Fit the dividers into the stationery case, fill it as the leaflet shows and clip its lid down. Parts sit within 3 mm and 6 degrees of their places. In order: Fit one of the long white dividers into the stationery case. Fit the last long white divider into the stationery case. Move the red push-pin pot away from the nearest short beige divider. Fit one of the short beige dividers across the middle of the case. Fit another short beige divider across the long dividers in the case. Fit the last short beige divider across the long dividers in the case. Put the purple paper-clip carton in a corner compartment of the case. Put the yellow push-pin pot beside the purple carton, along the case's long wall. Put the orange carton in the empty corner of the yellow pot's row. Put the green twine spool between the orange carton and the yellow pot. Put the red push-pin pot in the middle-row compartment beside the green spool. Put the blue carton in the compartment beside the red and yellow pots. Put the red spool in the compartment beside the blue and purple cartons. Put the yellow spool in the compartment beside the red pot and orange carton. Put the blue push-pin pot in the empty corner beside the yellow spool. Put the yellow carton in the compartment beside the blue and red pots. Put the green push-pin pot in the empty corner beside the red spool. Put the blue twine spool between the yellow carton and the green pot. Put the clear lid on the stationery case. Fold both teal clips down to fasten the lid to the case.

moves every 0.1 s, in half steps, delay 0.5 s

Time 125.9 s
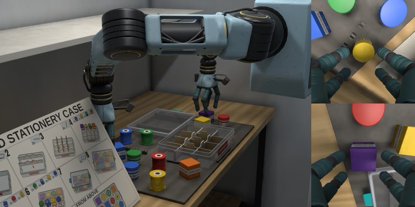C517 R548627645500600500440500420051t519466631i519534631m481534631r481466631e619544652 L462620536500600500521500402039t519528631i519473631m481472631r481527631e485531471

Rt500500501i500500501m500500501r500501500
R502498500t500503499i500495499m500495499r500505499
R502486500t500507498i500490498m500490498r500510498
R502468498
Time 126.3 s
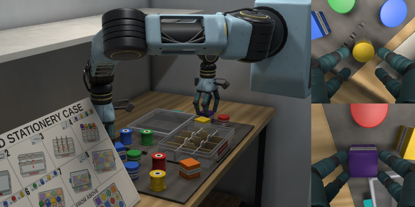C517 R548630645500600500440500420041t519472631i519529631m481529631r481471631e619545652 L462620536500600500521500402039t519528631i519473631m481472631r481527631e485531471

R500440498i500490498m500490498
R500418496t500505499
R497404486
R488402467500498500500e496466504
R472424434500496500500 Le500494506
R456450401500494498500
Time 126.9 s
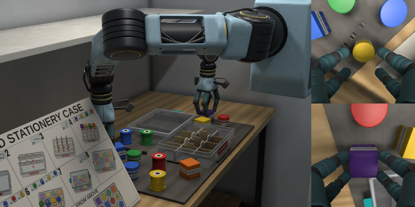C517 R548627645500600500440500420039t519473631i519529631m481529631r481473631e620544652 L462620536500600500521500402039t519528631i519473631m481472631r481527631e485531471

R443472376500492498500
R440482364500492500500
R438488360498492500500
R440490358498492502500
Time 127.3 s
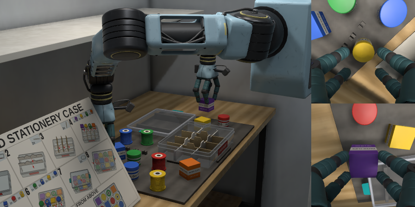C517 R547613643499600500440500420039t519473631i519529631m481529631r481473631e620539653 L462620536500600500521500402039t519528631i519473631m481472631r481527631e485531471

R438494358498492500500e384506465
R438498360498492502500e381508453
R438500360498492502500e379510441
R438504360500492502500e382510431
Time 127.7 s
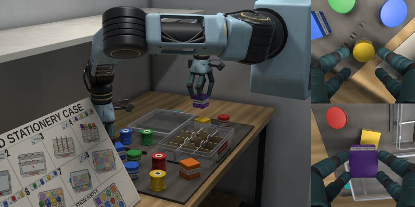C517 R538608624500600501444501417039t519473631i519529631m481528631r481473631e606540652 L462620536500600500521500402039t519528631i519473631m481472631r481527631e485530472

R438506358500492502500
R440510360
R442510364498494502500
R445512375498494502500
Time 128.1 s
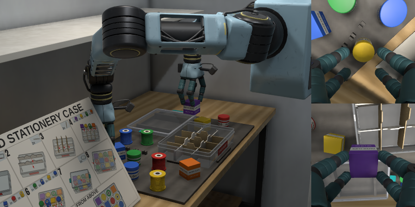C517 R528607602500600501447501415039t519473631i519529631m481528631r481473631e587541645 L462620536500600500521500402039t519528631i519473631m481472631r481527631e485529472

R458522405498494502500
R474530436
R488526469
hold
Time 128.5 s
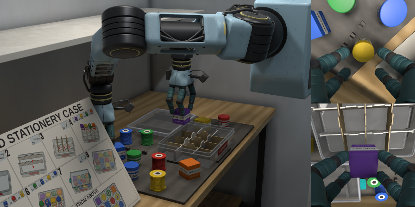C517 R518608580501600501451501413039t519473631i519529631m481528631r481473631e569543632 L462620536500600500521500402039t519528631i519473631m481472631r481527631e485530472

R500506496
hold
R502500500
hold
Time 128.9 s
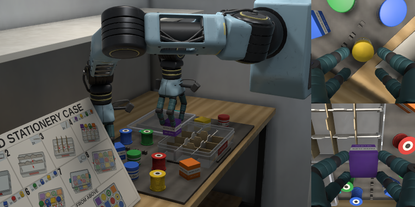C517 R511612565501600501453501412039t519473631i519529631m481528631r481473631e562546621 L462620536500600500521500402039t519528631i519473631m481472631r481527631e485530472

hold
hold
R504498502
hold
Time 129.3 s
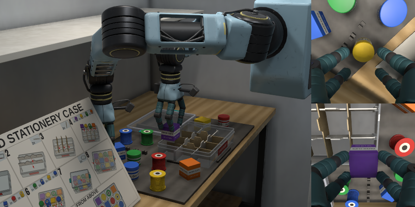C517 R511613564500600500453500412039t519473631i519529631m481528631r481473631e561547621 L462620536500600500521500402039t519528631i519473631m481472631r481527631e485530472

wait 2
R507512510486498507500
R511524517473498514500e545520553
R515538521467498518500
R515546519469500516500
R509554511479500511500
R504556502
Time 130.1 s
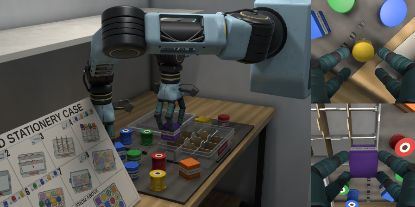C517 R511613565500600500453500412039t519473631i519529631m481528631r481473631e562547622 L462620536500600500521500402039t519528631i519473631m481472631r481527631e485530472

R500548498
R500536498t500504500i500492499m500493499r500507499 L502502500
R504522500t500501500i500497500m500497500r500502500 L502516500
R504512502t500499500i500501500m500501500r500499500 L504530500
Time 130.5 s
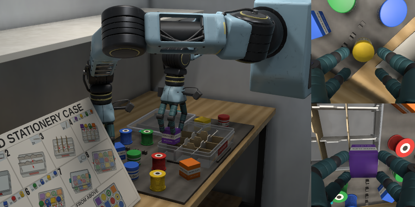C517 R512619567491598484455482413039t519473631i519529631m481528631r481473631e570552630 L462620536500600500521500402039t519528631i519473631m481472631r481527631e485529472

Rt500498500i500503500m500503500r500497500 L504540500e495532512
L502542500e496538508
R502494498496500502500 L502536500e500536506
R502488496494500504500 L502528500t500495500i500505500m500505500r500495500
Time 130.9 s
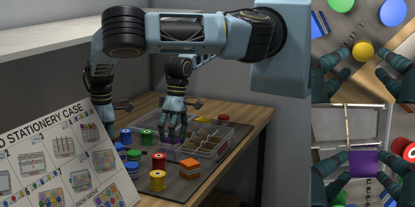C517 R512627567490598481455478413040t519473631i519529631m481529631r481473631e571556629 L462620536500600500521500402039t519528631i519473631m481472631r481527631e485530472

R500488494t500499500i500499500r500499500 L504518500
R498492492 L504510500t500495500i500505500
R497496490498500502500t500498500i500499500 Lt500495500i500505500m500505500r500495500
R497498490i500501500 L502500500t500495500i500505500m500505500r500495500
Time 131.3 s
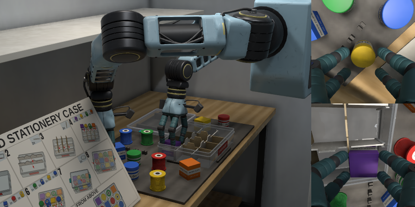C517 R512628567490598481455478413044t519471631i519531631m481531631r481470631e571556630 L462626536500600500521500402039t519528631i519473631m481472631r481527631e485534473

Ri500501500 L502500500t500495500i500505500
R500496496 L502498500t500498499i500503499m500503499r500497499
R502478500 L502488500t500495498i500508497m500508497r500493497
R508460504500498500500 L502472500t500494497i500511496m500510496r500490496
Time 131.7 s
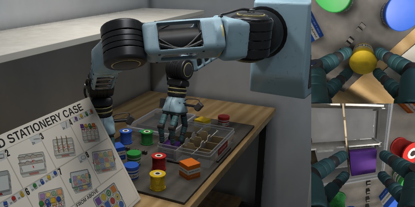C517 R512626566489597478455475414045t519470631i519531631m481532631r481469631e572556630 L462630536500600500521500402029t519523631i519477631m481477631r481523631e484536473

R521454521504486500500 L504450500t500494498m500510497r500491497
R540458540506472498500t500499500r500499500 L506430502i500509497
R553468557510460499500e534466542 L516422509498504500500
R562476570510454497500i500501500m500501500 L529422520498510500500
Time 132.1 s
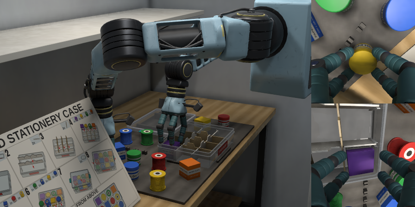C517 R511626565488597478455475414047t519469631i519531631m481532631r481469631e571556629 L462630536500600500521500402025t519520631i519479631m481479631r481521631e484536473

R566482574512452497500r500499500 L556444539498520500500
R568486576512450497500r500499500 L581466559500528500500e494478538
R570488576512450497500 L600480572500534500500
R570490576512450497500t500499500i500501500m500501500r500499500 L610482579500538500500
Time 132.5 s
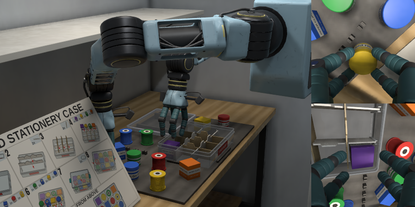C517 R514620568490597479463477410047t519468631i519532631m481532631r481469631e575552634 L462622536500600500521500402022t519519630i519481631m481480630r481520630e485533470

R570492576512450497500 L613484581500540500500
R570496574514448499500t500499500i500501500m500501500r500499500 L613488583500542498500
R570498574514448501500r500499500e566474532 L615492583500542498500e499498590
R570500574514448503500t500499500i500501500m500501500 L615492583500540498500e504494598
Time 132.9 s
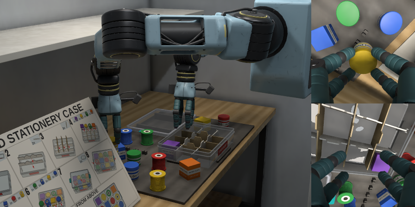C517 R524617580496598483487483402048t519468631i519532631m481532631r481468631e583548641 L471614542500600500511500401022t519519630i519481630m481480630r481520630e484529474

R570502574512450503500r500499500 L615492581502540498500
R568502574512452503500 L613492581502540500500
R562502566512456501500 L610494577502540500500
R553502555510462501500 L600498570502536500500
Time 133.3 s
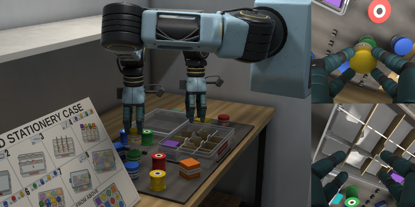C517 R535616592500599489514489402049t519467631i519533631m481533631r481467631e593544647 L488612555500600499489499401022t519519630i519481630m481480630r481520630e483528486

R536502536508474500500 L575510551500526498500
R519500519504486500500 L548520533500516498500
L525520516
L510512505502504500500
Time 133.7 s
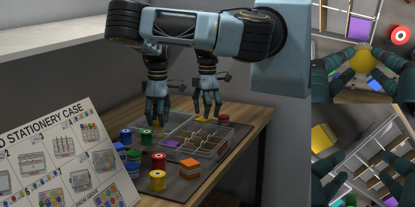C517 R545616604500600496540496409051t519466631i519533631m481533631r481467631e606541651 L505611569500600499468499405022t519519630i519481630m481480630r481520630e485528503

Le502498504
hold
hold
hold
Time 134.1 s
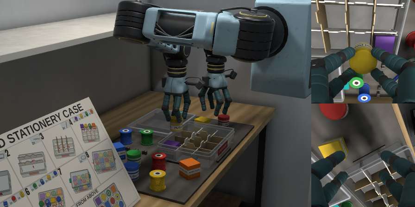C517 R551616611500600499553500415051t519466631i519533631m481533631r481467631e612540652 L517612577500600499454499411022t519519630i519481630m481480630r481520630e488530512

hold
hold
R500500496
R500500494 L498500496
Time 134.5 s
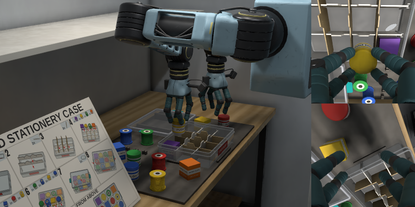C517 R551616611500600500553500415051t519466631i519533631m481533631r481467631e612540652 L518613577500600500453500412022t519519630i519481630m481480630r481520630e489530513

hold
hold
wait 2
R500498498 L502514496
L502532496
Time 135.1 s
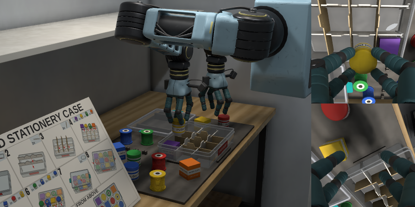C517 R551617610500600500553500415051t519466631i519533631m481533631r481467631e611540652 L518613577500600500453500412022t519519630i519481630m481480630r481520630e488530513

L500548496
L500558496
L500556496
L502552498
L502540498
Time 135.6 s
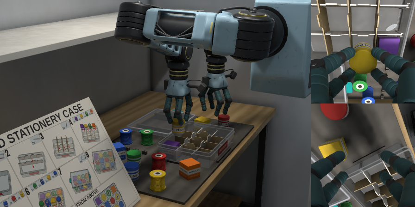C517 R551617610500600500553500415051t519466631i519533631m481533631r481467631e611540652 L518615577500600500453500412022t519519630i519481630m481480630r481520630e488531513

L500530498t499496499i501506498m501506498r501493498e504514506
L500518498t500499500i500502500m500502500r500498500e504504508
L500510498t500501500i500499500m500499500r500501500e502500504
Lt500503500i500497500m500497500r500503500
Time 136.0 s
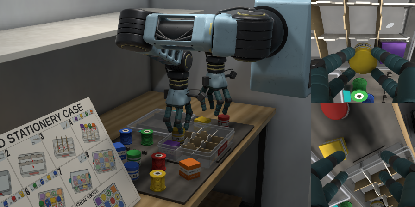C517 R551616610500600500553500415051t519466631i519533631m481533631r481467631e611540652 L517623577500600500453500412022t519519630i519481630m481480630r481520630e489536514

R498498492 L502498498t500503500i500497500m500497500r500503500
R490498467 L502480496
R480496437 L496460496t500502500i500498500r500502500
R468496402e405510478 L473444488500492500500t500502500i500498500m500499500r500501500
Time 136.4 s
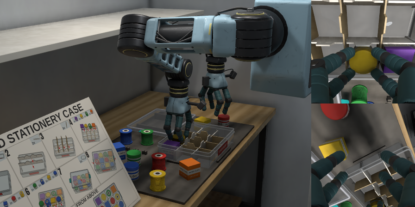C517 R551617610500600500553500415051t519466631i519533631m481533631r481467631e611541652 L517628577500600500453500412023t519520631i519480631m481479631r481521631e490538515

R459496377e384514467 L443442481500482500500t500503500i500497500m500498500r500502500
R454496363e371518452 L410450471500472500500m500498500
R452498359e369522438 L388462463500466500500t500503500i500497500m500497500r500502500
R452500357e372520426 L374476459500462500500r500502500
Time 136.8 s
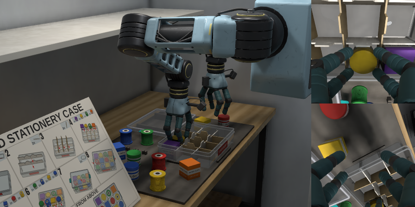C517 R550616608500600500553500415051t519466631i519533631m481533631r481467631e608541652 L518627577500600500453500412029t519523631i519477631m481477631r481523631e489537515

R454502357 L370484458500460500500i500498500m500498500r500502500
R454504357 L374492459500462500500
R454504357 L384496461500464500500t500501500i500499500m500499500
R454508357 L404498466500470500500r500501500
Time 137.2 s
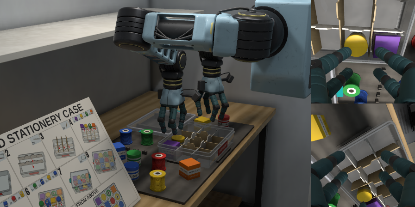C517 R543616590500600500553500415051t519466631i519533631m481533631r481467631e588544645 L508619574500600500462500407034t519526631i519475631m481475631r481525631e486532506

R454508359 L425500476500476502500
R456512363 L455500485
R458512371 L478498493
R464512390
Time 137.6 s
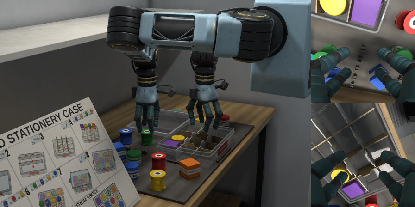C517 R536617568500600500553500415051t519466631i519533631m481533631r481467631e570547631 L488616568501600500482500402038t519527631i519473631m481473631r481527631e484532497

R473508412
R483506445
hold
hold
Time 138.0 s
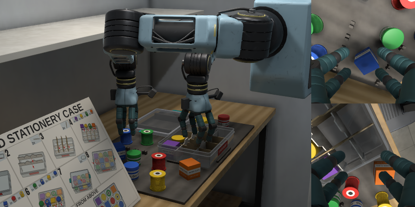C517 R528618546501600501553500415051t519466631i519533631m481533631r481467631e558551612 L476617564501600500495500400039t519528631i519472631m481473631r481528631e484533493

hold
R502500500
hold
hold
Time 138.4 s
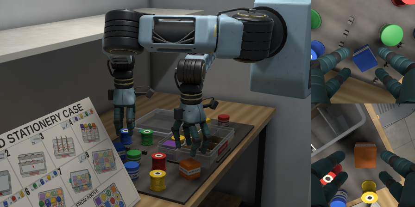C517 R524620532501600500553500415051t519466631i519533631m481533631r481467631e554553601 L476616564500600500495500400039t519528631i519472631m481473631r481528631e484533493

hold
R504498502
R504500504 L504498502
hold
hold
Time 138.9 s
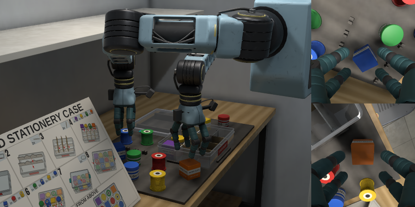C517 R523620531500600500553500415051t519466631i519533631m481533631r481467631e554553600 L476616564500600500495500400039t519528631i519472631m481473631r481528631e484533493

hold
hold
R504514500
R504530500
R504542500e502512494
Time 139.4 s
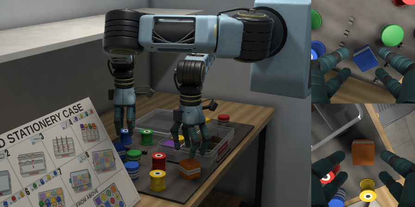C517 R523620532500600500553500415051t519466631i519533631m481533631r481467631e554553601 L476616564500600500495500400039t519528631i519472631m481473631r481528631e484533494

R504542500
R504536500
R504528502t500505500i500495500m500495500r500505500
R504520502
R502512502t500505500i500495500m500495500r500505500
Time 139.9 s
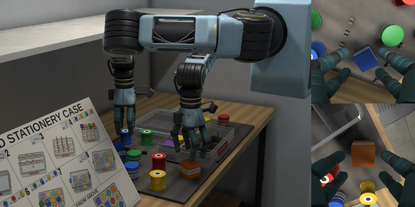C517 R524624532500600500553500415051t519466631i519533631m481533631r481467631e555555600 L476616564500600500495500400039t519528631i519472631m481473631r481528631e484533494

Rt500505500i500495500m500495500r500505500
Rt500502500i500499500m500499500r500505500
Ri500496499m500496499r500504499
R502498500t500505499i500491498m500491498r500508498
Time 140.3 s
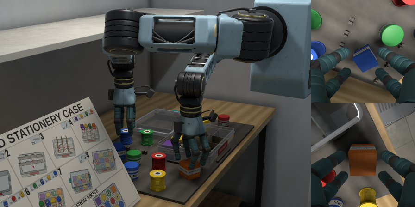C517 R524629532500600500553500415045t519470631i519531631m481531631r481469631e555556599 L476616564500600500495500400039t519528631i519472631m481473631r481528631e484533494

R502486500t500506499i500489498m500489498r500510498
R502468500
R502442500
R504422502r500510498
R504408508500502500500
R507406520500508500500
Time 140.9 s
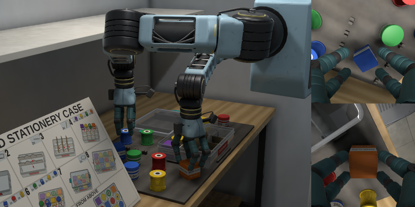C517 R524630532500600500553500415040t519472631i519528631m481528631r481472631e555557599 L476616564500600500495500400039t519528631i519472631m481473631r481528631e484533494

R507424549500520500500
R511448579500534500500
R512470603500544498500
R513480617500550498500e544486597
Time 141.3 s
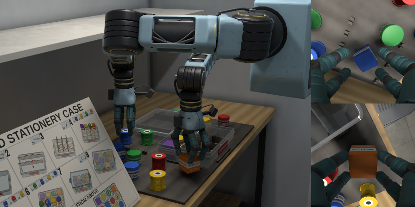C517 R524621532500600500553500415039t519472631i519528631m481528631r481472631e554552602 L476616564500600500495500400039t519528631i519472631m481473631r481528631e484533494

R515488621502552498500
R515490623502552500500
R517494621502552500500
R515498623500552500500
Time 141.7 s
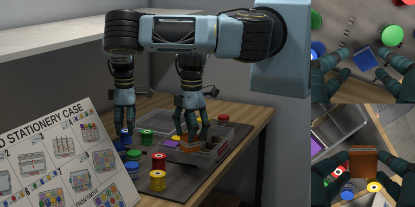C517 R524609540499600499543500410039t519472631i519528631m481528631r481472631e557549612 L476616564500600500495500400039t519528631i519472631m481473631r481528631e484533494

R515502623500552500500
R515504623500552498500
R515506623502552498500
R515508621502552498500
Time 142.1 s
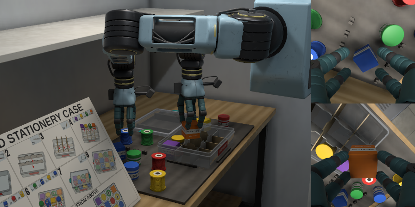C517 R526607558500600500516500401039t519472631i519528631m481528631r481472631e566547627 L476616564500600500495500400039t519528631i519472631m481473631r481528631e484533493

R515510619502550500500e577492549
R515514613502548500500e572492540
R513522589502538500500
R508530561500526500500
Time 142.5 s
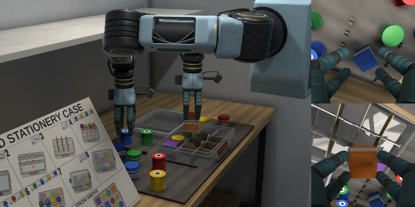C517 R528607578500600499488499401039t519472631i519528631m481528631r481472631e578547639 L476616564500600500495500400039t519528631i519472631m481473631r481528631e484533493

R506526532
L502500498
R502506502502502500500
hold
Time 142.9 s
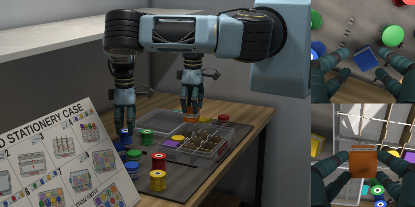C517 R530609597500600500462500408039t519472631i519528631m481528631r481472631e590546646 L476616564500600500495500400039t519528631i519472631m481473631r481528631e484533493

hold
hold
R502498500
hold
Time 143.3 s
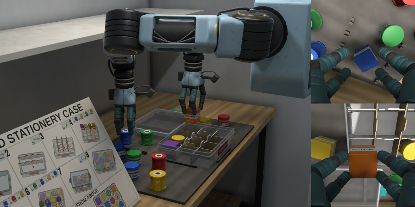C517 R531613602500600499454499411039t519472631i519528631m481528631r481472631e593547647 L476616564500600500495500400039t519528631i519472631m481473631r481528631e484533493

R500504496506500496500
R495516488521500489500
R493530482531500486500
R491540479533500484500
R495548486527500488500
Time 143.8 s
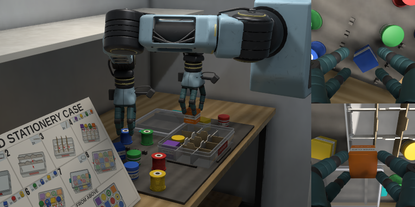C517 R531613602500600500454500411039t519472631i519528631m481528631r481472631e592547647 L476616564500600500495500400039t519528631i519472631m481473631r481528631e484533494

R500554494
R504552500
R506542502
R504528500t500503499i500495499m500495499r500505499
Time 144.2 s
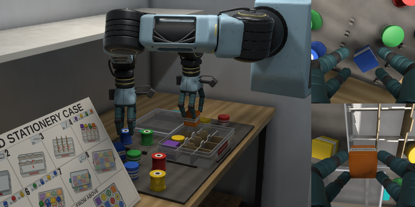C517 R530617601506599513454514412039t519472631i519528631m481528631r481472631e584548642 L476616564500600500495500400039t519528631i519472631m481473631r481528631e484533494

R502518498t500499500i500499500m500499500r500499500
Rt500498500i500502500m500502500r500498500
Rt500497500i500503500m500503500r500497500
R500496500502500500500
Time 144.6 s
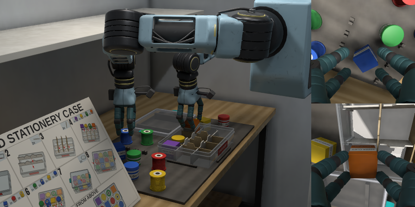C517 R530625600510598519455522413039t519472631i519528631m481528631r481472631e580552638 L476616564500600500495500400039t519528631i519472631m481473631r481528631e484533493

R500490502504500498500t500499500r500499500
R502488504506500496500
R504490506
R508496508
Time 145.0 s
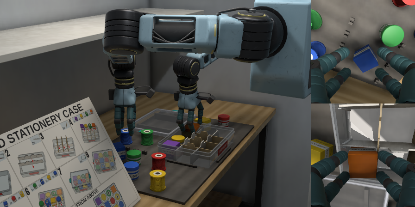C517 R530628600510598519455522413043t519470631i519530631m481530631r481470631e580553638 L476616564500600500495500400039t519528631i519472631m481473631r481528631e484533493

R507498510
L509498513
L522500537e506502540
R504490502 L538502566e512504571
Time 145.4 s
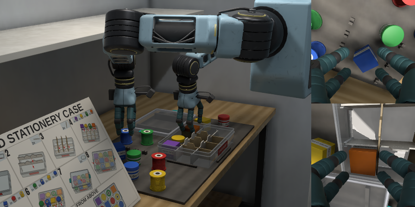C517 R530626601511597522455524414046t519469631i519531631m481531631r481469631e579552638 L476616564500600500495500400039t519528631i519472631m481473631r481528631e484533494

R504472502 L552506595e521510593
R513460511498506502500 L562510610e530518608
R530458528496516504500 L566512612e538524610
R551466545492526506500t500503500i500496500m500496500r500504500 L560514602
